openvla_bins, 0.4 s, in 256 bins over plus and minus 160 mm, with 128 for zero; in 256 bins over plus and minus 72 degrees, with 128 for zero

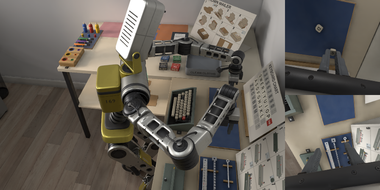R 329 147 1077, 7 72 69, 98 9 -19, 60. L 507 -42 1462, 7 72 69, 26 -68 68, 14. Base. Camera 1051, -7 -72 -69

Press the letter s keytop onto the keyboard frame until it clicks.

128 128 128 128 128 128 138 76 124 110 133 179 176 0 128 128 128
